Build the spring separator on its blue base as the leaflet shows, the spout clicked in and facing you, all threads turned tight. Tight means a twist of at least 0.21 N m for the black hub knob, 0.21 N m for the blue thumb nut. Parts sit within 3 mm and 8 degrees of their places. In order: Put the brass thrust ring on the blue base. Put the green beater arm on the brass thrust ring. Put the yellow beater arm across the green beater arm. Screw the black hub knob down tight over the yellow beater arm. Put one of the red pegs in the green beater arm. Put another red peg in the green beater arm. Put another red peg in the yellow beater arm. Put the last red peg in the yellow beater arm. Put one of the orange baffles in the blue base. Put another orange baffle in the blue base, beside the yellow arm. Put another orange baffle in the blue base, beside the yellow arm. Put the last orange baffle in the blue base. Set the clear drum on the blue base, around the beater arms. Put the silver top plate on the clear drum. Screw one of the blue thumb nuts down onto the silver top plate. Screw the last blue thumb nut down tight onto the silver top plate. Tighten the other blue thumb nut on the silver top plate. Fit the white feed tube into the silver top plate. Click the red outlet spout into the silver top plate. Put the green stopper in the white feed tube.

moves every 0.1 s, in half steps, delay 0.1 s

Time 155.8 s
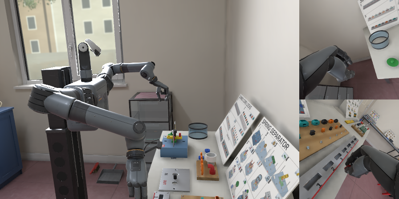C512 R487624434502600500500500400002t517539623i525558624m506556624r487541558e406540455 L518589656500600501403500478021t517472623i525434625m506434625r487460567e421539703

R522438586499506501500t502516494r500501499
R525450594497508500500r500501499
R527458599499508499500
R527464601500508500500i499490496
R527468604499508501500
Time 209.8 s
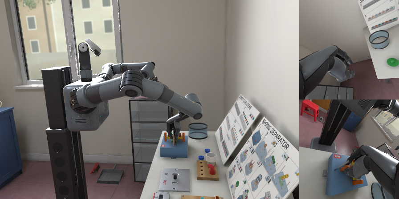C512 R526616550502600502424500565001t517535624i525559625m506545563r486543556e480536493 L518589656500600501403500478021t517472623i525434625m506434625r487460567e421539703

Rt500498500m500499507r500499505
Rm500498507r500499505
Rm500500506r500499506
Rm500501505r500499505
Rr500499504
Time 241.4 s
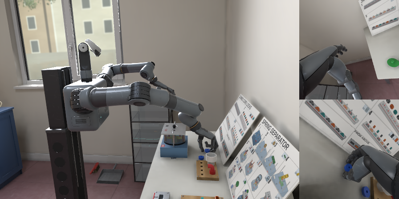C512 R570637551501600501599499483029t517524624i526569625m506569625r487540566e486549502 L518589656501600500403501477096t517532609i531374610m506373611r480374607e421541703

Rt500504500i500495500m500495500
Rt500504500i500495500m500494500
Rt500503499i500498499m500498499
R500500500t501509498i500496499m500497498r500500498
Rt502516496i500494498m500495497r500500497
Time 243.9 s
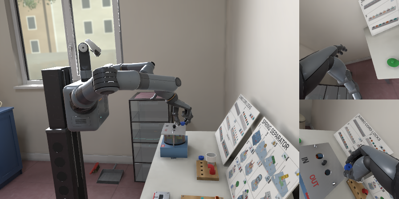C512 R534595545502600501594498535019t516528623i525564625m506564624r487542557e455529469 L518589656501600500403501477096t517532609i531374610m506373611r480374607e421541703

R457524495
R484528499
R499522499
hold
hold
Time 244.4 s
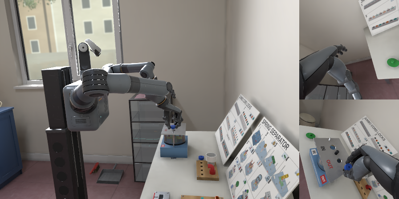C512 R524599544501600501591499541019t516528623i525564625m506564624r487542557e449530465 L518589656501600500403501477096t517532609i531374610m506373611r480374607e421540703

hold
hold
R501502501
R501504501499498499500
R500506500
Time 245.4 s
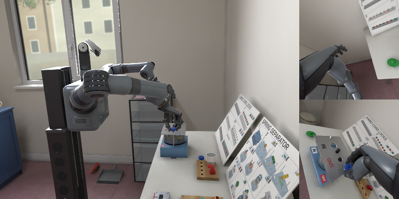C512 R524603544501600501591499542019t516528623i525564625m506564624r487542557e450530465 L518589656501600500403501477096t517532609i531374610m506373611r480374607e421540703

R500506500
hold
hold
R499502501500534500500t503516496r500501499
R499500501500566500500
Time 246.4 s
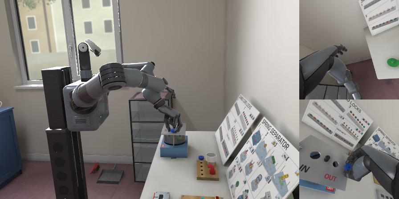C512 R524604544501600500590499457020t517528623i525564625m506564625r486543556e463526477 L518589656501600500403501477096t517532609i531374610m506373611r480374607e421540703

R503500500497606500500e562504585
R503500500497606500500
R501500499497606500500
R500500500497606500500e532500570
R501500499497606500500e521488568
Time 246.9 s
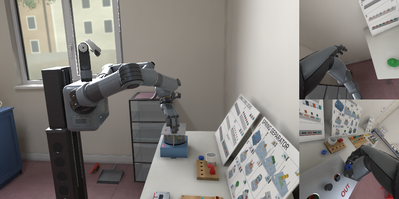C512 R524604544500600499513499401019t517528624i525564625m506564625r486543556e478529496 L518589656501600500403501477096t517532609i531374610m506373611r480374607e421541703

R501498499499606499500
R500498497499606499500
R500500497500604500500
R499500499500604500500
R499500499499604499500
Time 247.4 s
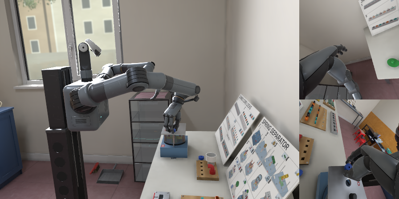C512 R525604543499600499423499436019t517528624i525564625m506564625r486543556e484533506 L518589656501600500403501477096t517532609i531374610m506373611r480374607e421540703

R499500499500604500500
R499500499500604500500e488520452
R499500499500604500500
R497500500500604500500
R497500500500604500500e458494426
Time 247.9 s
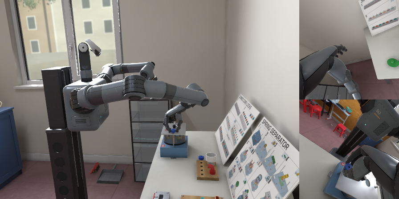C512 R524604543498600500404498529020t517528624i525564625m506564625r486543556e482540495 L518589656501600500403501477096t517532609i531374610m506373611r480374607e421540703

R497500500499604499500
R497500500499604499500
R497500500501604499500
R499500501501604499500
R497500503500604497500
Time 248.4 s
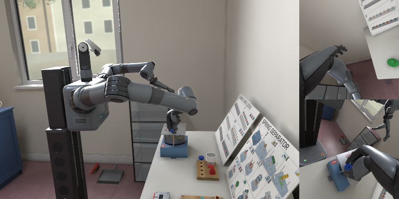C512 R524604543499600501472499596019t517528624i525564625m506564625r486543556e467538475 L518589656501600500403501477096t517532609i531374610m506373611r480374607e421540703

R497500503499606499500e430462463
R497500503500600500500
R500500503500586497500
R500500503499576499500
R499500501499558499500
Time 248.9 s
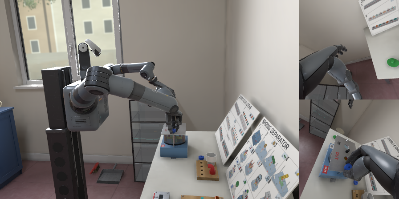C512 R524604543501600501559498581019t517528624i525564625m506563624r486543556e451528467 L518589656501600500403501477096t517532609i531374610m506373611r480374607e421541703

R499500501499528499500
hold
hold
Rt502513496i500494498m500494498
R500500500500496500500t501505499i500498499m500498499
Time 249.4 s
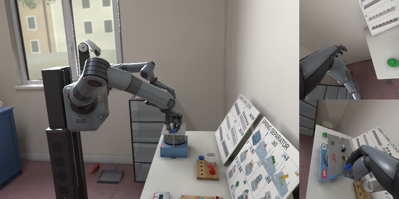C512 R524604544501600502573498568019t516528624i525563625m506564625r486543556e450520470 L518589656501600500403501477096t517532609i531374610m506373611r480374607e421541703

R500500500500494500500t500499500i500501500m500501500
R500500500500494500500t500499500
R500500500500494500500t500499500i500502500m500502500
R500500500499494501500t500498500i500502500m500502500
R500500500499494501500t500496500i501505500m500506500r500499501
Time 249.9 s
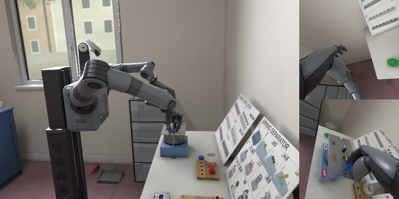C512 R524604544501600502570498571024t516525624i525565625m506566625r486543556e450522469 L518589656501600500403501477096t517532609i531374610m506373611r480374607e421541703

R500500500500490500500t500495500i501506500r500499505
R499500499500464500500t501498500m500504500r500499505
R499500499500434500500i500502500r500499505
R501502496503418500500r500499505
R503502497503406500500r500499505
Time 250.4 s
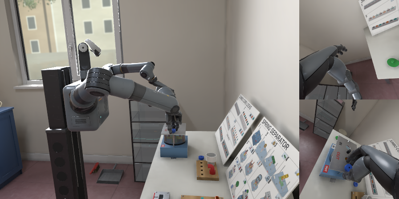C512 R524604543500600501541499591033t517522624i526572625m506571625r487542562e452529467 L518589656501600500403501477096t517532609i531374610m506373611r480374607e421541703

R501500499501398501500r500499504e563530533
R500500500501396501500
R501500501500394500500
R503502500500394500500
R503500500500396500500
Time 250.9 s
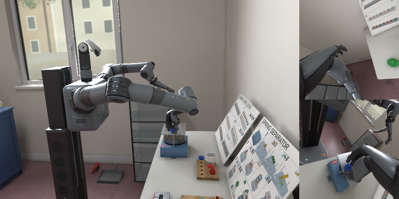C512 R524604543499600502448498585033t517522624i526571625m506571625r487540567e468539475 L518589656501600500403501477096t517532609i531374610m506373611r480374607e421540703

R501500499499396501500e555502581
R500500500497396500500
R501500501497396497500
R503500500497394497500
R503498500496394499500
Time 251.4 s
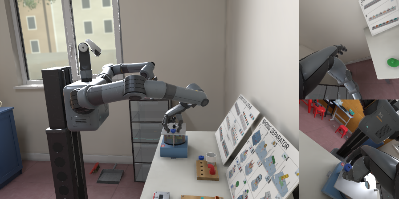C512 R524604543498600502400498504033t517522624i526571625m506571625r487540567e482541495 L518589656501600500403501477096t517532609i531374610m506373611r480374607e421541703

R501500501496396499500e506456556
R501498501499396499500e494432552
R501498499499394499500
R501498499499396499500e483450514
R501498499499396499500
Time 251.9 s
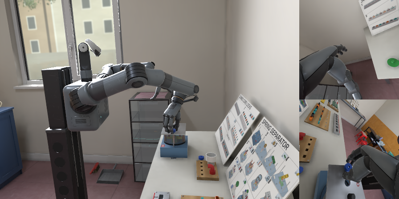C512 R524605544499600500443499418033t517522624i526571625m506571625r487540567e483530508 L518589656501600500403501477096t517532609i531374610m506373611r480374607e421541703

R501498499499396499500
R500498500500396500500
R499498501500396500500
R499498501501396499500
R499500501501398501500
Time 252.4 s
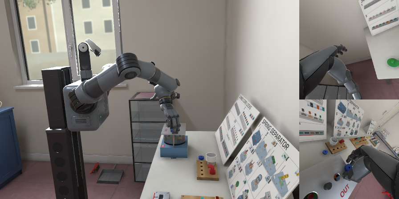C512 R525604544500600498537498407033t517522624i526571625m506571625r487540567e476519502 L518589656501600500403501477096t517532609i531374610m506373611r480374607e421540703

R497500500501398501500
R497500500500396500500
R497498500503396500500
R499500499501398501500
R497500497501404501500e440526430
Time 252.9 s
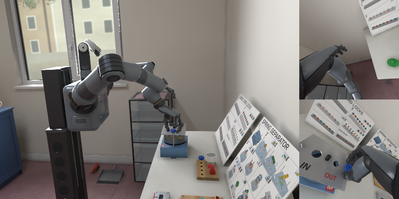C512 R524604544501600499598499480033t517522624i526571625m506571625r487540567e461518481 L518589656501600500403501477096t517532609i531374610m506373611r480374607e421541703

R499500499503416503500
R500500497503424503500
R503500497503444500500
hold
R501500499503496500500
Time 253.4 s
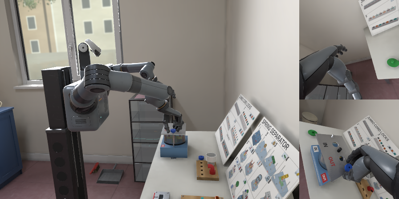C512 R524604544502600500589498546033t517522624i526571625m506571625r487540567e450526467 L518589656501600500403501477096t517532609i531374610m506373611r480374607e421541703

hold
hold
R501502499501502501500t500506500i500495500m500495500
R501502499500504500500
R500500500500506500500i500495500m500495500
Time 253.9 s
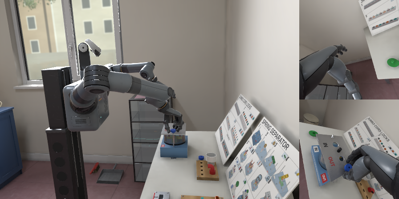C512 R524604544502600501589498546028t517524624i526569625m506569625r487540567e450527467 L518589656501600500403501477096t517532609i531374610m506373611r480374607e421541703

R499498501500506500500t500505500i500495500m500494500
R500498500500506500500t500499500i500495500m500495500
R500500500500510500500i500495500m500499500
R499502501499534501500t500505499i500499500m500497499
R497502500499560501500t501513497i500497499m500495498r500500498e527482526
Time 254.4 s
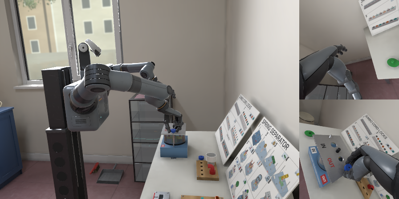C512 R524604544501600501593498537022t517526624i525563625m506565625r487540567e451526468 L518589656501600500403501477096t517532609i531374610m506373611r480374607e421541703

R500500500499576499500t501517496i500494498m500491497r500500497
R503500500499590499500t502516495i499492497m500490496
R503500500499602499500r500500497
R503500500499606499500m500490496r500500497e565482585
R501498499497606500500
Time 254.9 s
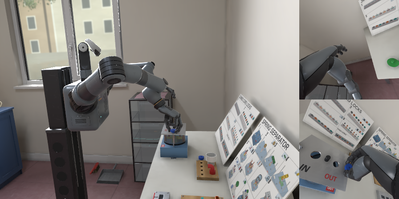C512 R524605544501600500591499458019t517529623i525563624m506565625r487540563e462520480 L518589656501600500403501477096t517532609i531374610m506373611r480374607e421540703

R500498500497604500500t502516496r500500497
R500500500497604500500e549504581
R499498499497604500500
R499498499497604500500r500501498
R499498499499604499500
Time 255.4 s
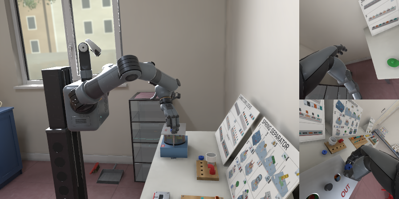C512 R525605544500600499515498401019t517529623i525563624m506565625r487540559e476521501 L518589656501600500403501477096t517532609i531374610m506373611r480374607e421540703

R499498499499604499500
R499500499500602500500r500501499
R499500499500602500500
R499500499499604499500
R497500500499604499500
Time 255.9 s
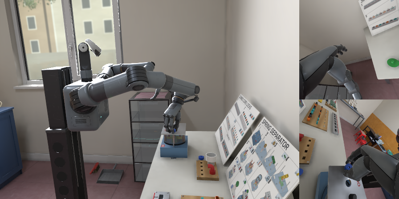C512 R525605543499600499425498434019t517529624i525563624m506565625r487542557e484532506 L518589656501600500403501477096t517532609i531374610m506373611r480374607e421540703

R497500500500602500500
R497500500500602500500
R497500500499604499500
R497500500499604499500e469500434
R497500500501604499500
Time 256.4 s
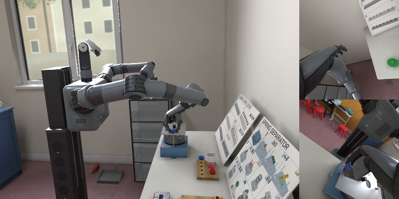C512 R524605543499600500403499526019t517529624i525563624m506564625r487542557e482540496 L518589656501600500403501477096t517532609i531374610m506373611r480374607e421541703

R499500501501602499500
R499500501500602500500
R499500501500604500500
R499500501500604500500e428476436
R499500501500604500500
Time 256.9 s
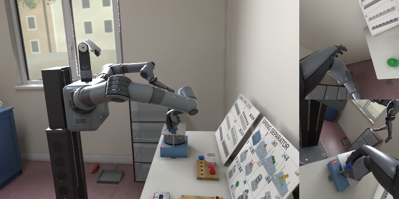C512 R524605543499600501468499595019t517529624i525563624m506564625r487542557e468538476 L518589656501600500403501477096t517532609i531374610m506373611r480374607e421541703

R500500503500604497500
R500500503500600497500
R500498503501588499500
R500500503500578500500e473438513
R501500501500560500500
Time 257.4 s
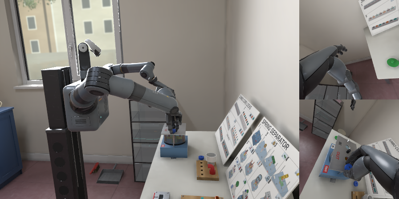C512 R524604544501600502555498583019t517528624i525563624m506564625r487542557e452528467 L518589656501600500403501477096t517532609i531374610m506373611r480374607e421541703

R500498500499530499500
hold
hold
R500500500499500501500
hold
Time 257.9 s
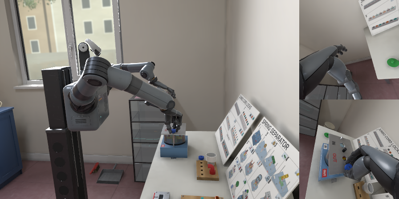C512 R524604544501600502571498570019t516528624i525563624m506564625r487542557e450520470 L518589656501600500403501477096t517532609i531374610m506373611r480374607e421540703

hold
R500498500500498500500t501509498i500497499m500495498
R500498500500496500500t500501500i500499500m500499500
R500500500500494500500t500499500i500501500m500501500
R500500500500494500500t500499500i500502500m500501500
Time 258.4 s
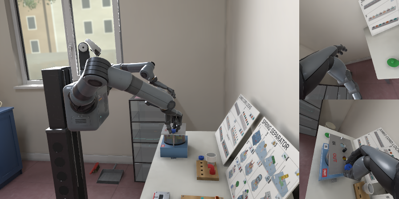C512 R524604544501600501570499572021t516527624i525563624m506565625r487542557e450520470 L518589656501600500403501477096t517532609i531374610m506373611r480374607e421540703

R500500500500494500500t500498500i500502500m500502500
R500500497500496500500t500498500i500503500m500503500
R500500497500496500500t500495499i501506500m500506499r500499503
R500500500500488500500r500499505
R500500500500462500500t500498500m500503500r500499505
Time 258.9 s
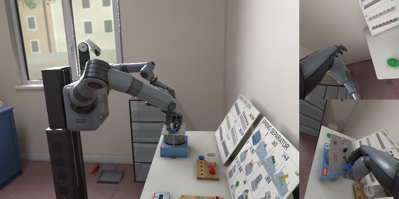C512 R524604544501600501566499575030t516523624i525569624m506570625r487541559e450522469 L518589656501600500403501477096t517532609i531374610m506373611r480374607e421540703

R499500499500434500500i500502500r500499506
R501500496503414500500
R501502499503404500500r500500503
R503502500501398501500
R501500501501396501500r500500501
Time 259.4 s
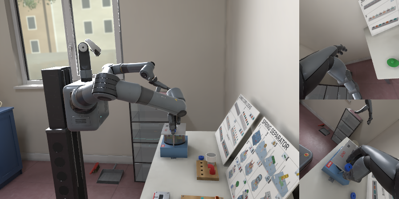C512 R524604543500600502500498600034t516522624i526571624m506572625r487540566e458534468 L518589655501600500403501477096t517532609i531374610m506373611r480374607e421540703

R501500501501396501500e572518564
R501500499500396500500
R501500499499396499500
R500502500497396500500
R501500501497396500500
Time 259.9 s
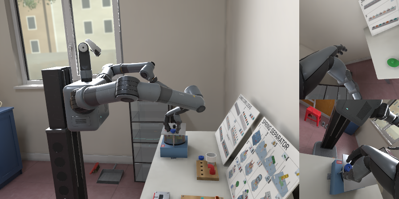C512 R524605543499600502417498555034t516522624i526571624m506572625r487540566e476540484 L518589656501600500403501477096t517532609i531374610m506373611r480374607e421541703

R503498500497396500500e535492576
R503500500497396500500
R501500501497396497500
R501498501497396497500e504456551
R501498499497396497500e495444543
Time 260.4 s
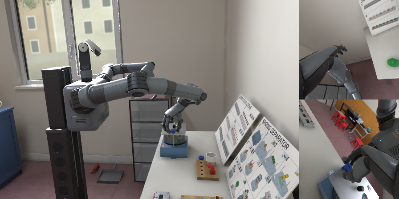C512 R524605543498600501408499461034t516522624i526571624m506572625r487540566e484539502 L518589656501600500403501477096t517532609i531374610m506373611r480374607e421540703

R501498499499396499500
R501498501499396499500
R503498500499396499500
R500498500499396499500e474454483
R500498500500396500500
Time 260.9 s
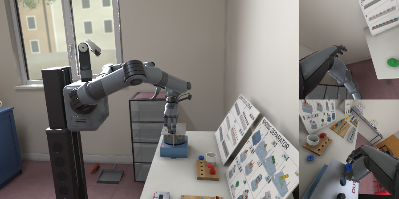C512 R525605544499600499482499402034t516522624i526571624m506572625r487540566e481526506 L518589656501600500403501477096t517532609i531374610m506373611r480374607e421541703

R499498501500396500500
R497498500501398499500
R499500499503398500500
R497500500501398501500
R497500500500398500500
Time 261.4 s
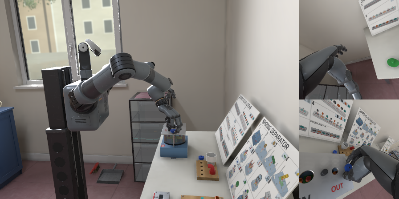C512 R524605544501600499572499431034t516522624i526571624m506572625r487540567e471518493 L518589656501600500403501477096t517532609i531374610m506373611r480374607e421540703

R497498500500398500500
R499500499501398501500
R499500499503404503500
R500500497503416503500
R500500497503426500500
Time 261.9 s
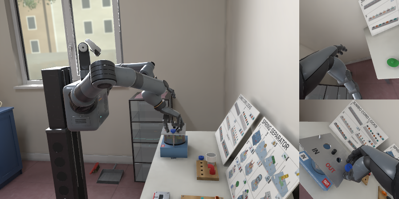C512 R523604544501600499598499518034t516522624i526571624m506572625r487540566e455523472 L518589656501600500403501477096t517532609i531374610m506373611r480374607e421540703

R501500499503450500500
R504500499503478500500
hold
R501500499
R501500499501502501500t501501500m500498500
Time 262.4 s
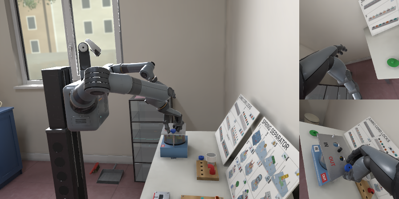C512 R524604544502600500588498547034t516522624i526571624m506572625r487540567e450528466 L518589656501600500403501477096t517532609i531374610m506373611r480374607e421540703

Rt501506500i500496501m500494500
R500500500500504500500e501494504
R500500500500506500500t500505500i500495500m500494499e500490506
R499498501500506500500t500499499i499493499m500494499
R499500501500506500500t500499500i499493500m500494500
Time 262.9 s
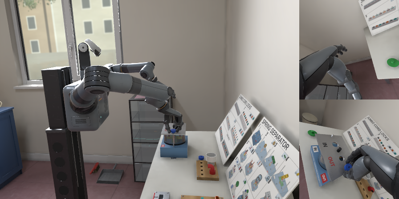C512 R524604544501600501590498544024t517526624i525567625m506565625r487540567e450527467 L518589656501600500403501477096t517532609i531374610m506373611r480374607e421541703

R500500500500506500500m500499500
R497500500499524501500t500506499i500500499m500499499
R497502500499554501500t501513497i500498498m500497497r500500498
R500502500499574499500t501516495i500494497m500492496r500500497
R503500500499588499500i499492498
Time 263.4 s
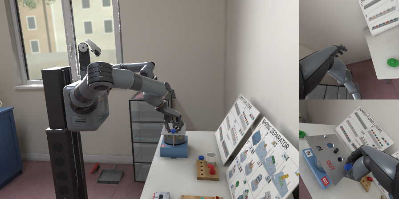C512 R524605544501600501599499517020t517529623i525564624m506565624r487540565e453524470 L518589656501600500403501477096t517532609i531374610m506373611r480374607e421541703

R503498500499598499500t501513497m500491497r500500497
R501498499499604499500r500500497
R501498499497606497500
R501500499496606499500r500500497
R500500497497604500500
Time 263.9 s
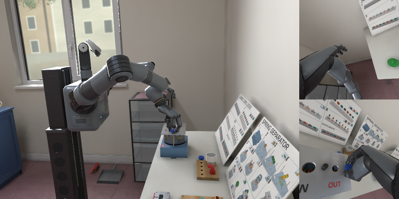C512 R525605544501600499572499430019t517529623i525563624m506564624r487540561e468520487 L518589656501600500403501477096t517532609i531374610m506373611r480374607e421541703

R499500499500604500500e545518566
R499500499500604500500r500501498
R499500499497602500500
R499500499497602500500
R499500499500602500500t502513496r500501499
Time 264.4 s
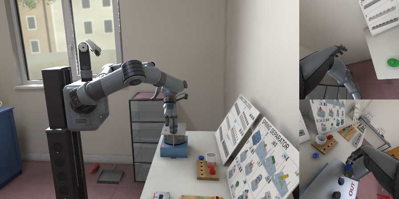C512 R525605543500600498481498402019t517529623i525563624m506565625r487541558e480526504 L518589656501600500403501477096t517532609i531374610m506373611r480374607e421540703

R496500499500602500500
R496500499499602499500
R497500500499604499500
R497500500500604500500
R497500500501602499500
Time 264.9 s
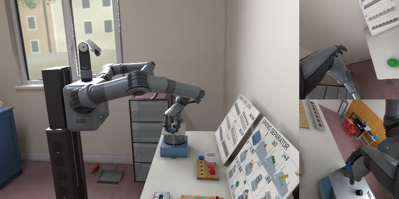C512 R525605543498600499407498462019t517529623i525563624m506564625r487542557e484537504 L518589656501600500403501477096t517532609i531374610m506373611r480374607e421540703

R497500500500602497500
R497500500500604500500
R499500501500604500500
R499500501500604500500e454492427
R499500501500604500500
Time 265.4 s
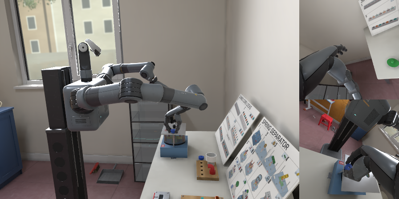C512 R524605543499600500417499556019t518528623i525563624m506564624r487542557e479542488 L518589656501600500403501477096t517532609i531374610m506373611r480374607e421540703

R499500501500604500500
R500500503500604500500
R500500503500604497500
R500500503500604497500e430468454
R501500501500602500500
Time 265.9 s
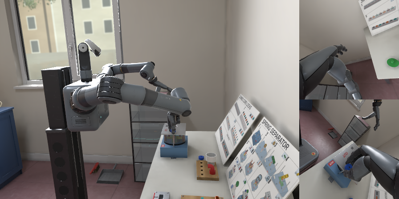C512 R524605543500600501502499600019t517528623i525562624m506564624r487542557e461538470 L518589656501600500403501477096t517532609i531374610m506373611r480374607e421541703

R501500501500592500500
R501500501500578497500
R501500501500568497500
R500498500500542500500
hold
